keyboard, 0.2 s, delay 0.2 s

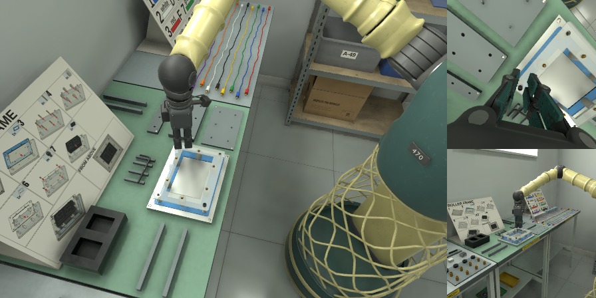R -78 641 549, 1 100 0, 16 0 -99, 18. Base. Camera 1568, 5 77 63, 100 -6 0

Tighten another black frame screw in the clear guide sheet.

> a3 w3 q22
